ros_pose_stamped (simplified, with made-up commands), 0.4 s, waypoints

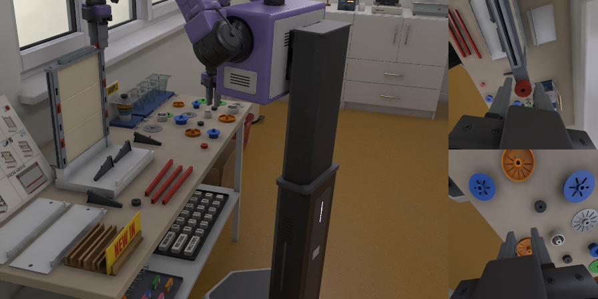R 444 -260 863, 1 0 -100, 100 0 1, 27. L 587 185 1156, 0 0 -100, 99 -10 0, 38. Base. Camera -675 1284 1521, 52 -75 -41, -82 -58 3
right_pose: {position: {x: 0.4440, y: -0.2599, z: 0.8626}, orientation: {x: 0.707, y: 0.707, z: 0.001, w: 0.003}}
right_gripper: {position: 0.0269}
left_pose: {position: {x: 0.5869, y: 0.1849, z: 1.1556}, orientation: {x: 0.743, y: 0.669, z: -0.001, w: 0.002}}
left_gripper: {position: 0.0382}
base: {forward: 0.0000, left: 0.0000, turn_left: 0.000}

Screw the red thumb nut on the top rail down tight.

right_pose: {position: {x: 0.4442, y: -0.2604, z: 0.8631}, orientation: {x: 0.707, y: 0.707, z: 0.001, w: 0.003}}
left_pose: {position: {x: 0.5867, y: 0.1851, z: 1.1547}, orientation: {x: 0.744, y: 0.668, z: -0.001, w: 0.001}}
left_gripper: {position: 0.0002}
